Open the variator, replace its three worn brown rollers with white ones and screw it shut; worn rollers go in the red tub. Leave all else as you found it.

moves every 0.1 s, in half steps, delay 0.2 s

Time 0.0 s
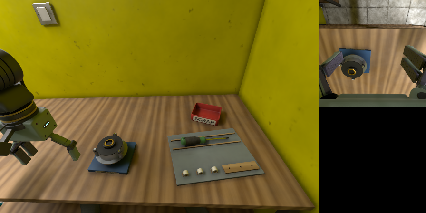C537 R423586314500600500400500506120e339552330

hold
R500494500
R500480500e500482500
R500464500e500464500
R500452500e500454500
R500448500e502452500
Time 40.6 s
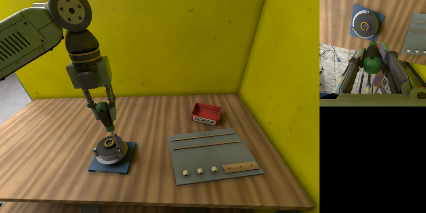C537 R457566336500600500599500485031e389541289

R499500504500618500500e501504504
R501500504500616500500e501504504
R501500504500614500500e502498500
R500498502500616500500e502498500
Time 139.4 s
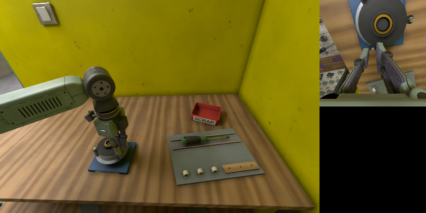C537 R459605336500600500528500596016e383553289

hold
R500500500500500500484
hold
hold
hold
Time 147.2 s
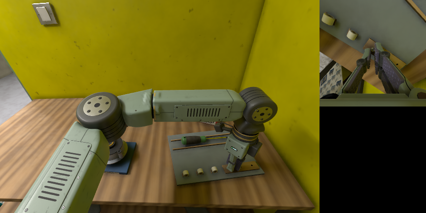C537 R554619325500600500576500566007e464558320

hold
R499502496
hold
R496500499
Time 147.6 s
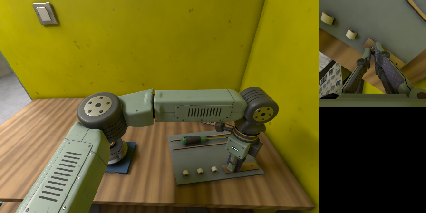C537 R554620324500600500576500565007e464558320

R496500501
R496500503
R499500504
hold
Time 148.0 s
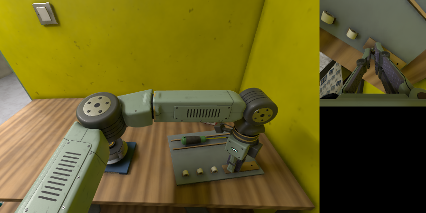C537 R554620324500600500576500565007e463558320

R502502502
R502506500
R502508500
R500506500
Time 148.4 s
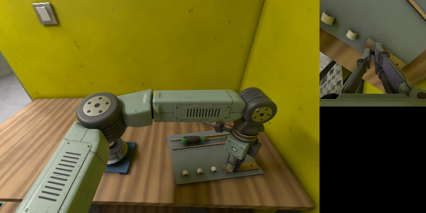C537 R554620325500600500576500566007e463558320

hold
hold
R500500500500500500510
R500500500500500500508
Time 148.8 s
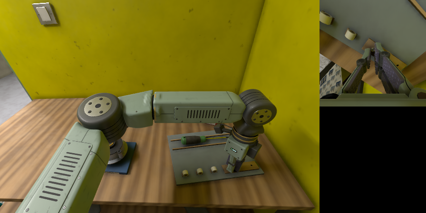C537 R554621325500600500576500565007e463559320

hold
R500502500
hold
hold
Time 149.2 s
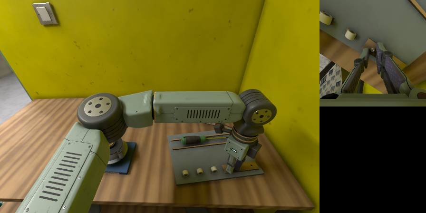C537 R554621325500600500576500565016e463559320

hold
hold
hold
R502500500
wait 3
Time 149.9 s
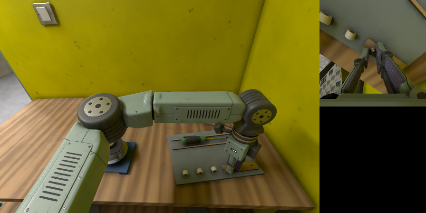C537 R554621325500600500576500565016e464559320

R498476500
R490454501500498500500
R459446512500490500500
R425452525500484500500
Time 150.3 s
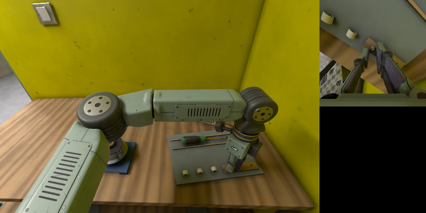C537 R552615325500600500575500567016e463556320

R398454534500480500500
R382454536498476500500
R376458537498474500500
R372464540500474502500e388486477
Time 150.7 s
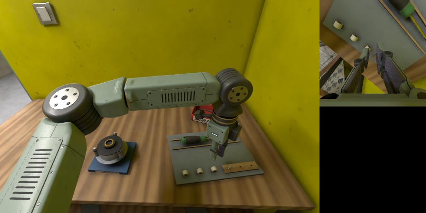C537 R533606331501600500565499576016e443550319

R372470540500474502500
R369472542498474502500
R371478542498474502500
R371484542498474500500
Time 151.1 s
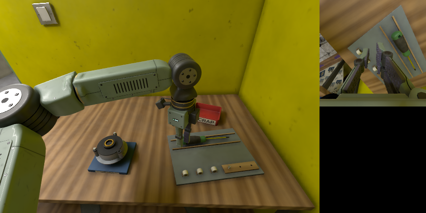C537 R505599340500600500549499587016e419547312

R371488542500474500500e415504455
R367492543500472502500e421508454
R371500542500474502500
R376506539500476500500
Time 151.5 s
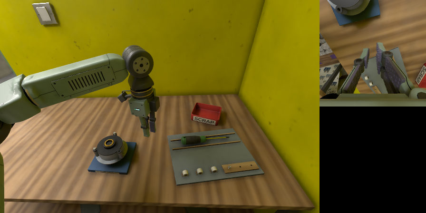C537 R473596351500600500528500596016e400547302

R392508535500478502500
R415510528500482502500
R452518517500490502500
R483524506
